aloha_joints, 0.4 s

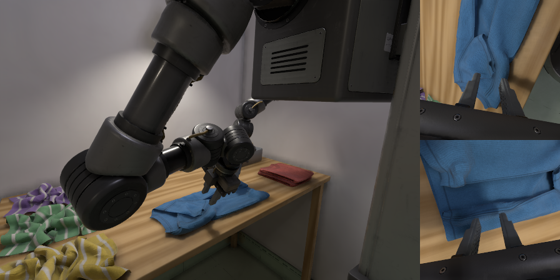R joints 75 11 -117 84 -45 -2 -29, 459 -40 59, -10 27 -96, -17 94 29, 33. L joints 12 34 -67 133 -33 -100 21, 304 165 96, 50 6 -87, -86 -12 -50, 33. Torso joints 884. Base. Camera -194 462 391, 84 -50 -21, -51 -86 2
[0.208, 0.592, -1.168, 2.315, -0.578, -1.747, 0.363, 0.30, 1.304, 0.195, -2.046, 1.474, -0.789, -0.029, -0.506, 0.30, 0.884, 0.000, 0.000, 0.000]

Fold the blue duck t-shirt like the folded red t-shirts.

[0.211, 0.592, -1.171, 2.311, -0.584, -1.744, 0.372, 0.30, 1.434, 0.166, -2.155, 1.402, -0.940, 0.157, -0.455, 0.30, 0.885, 0.000, 0.000, 0.000]
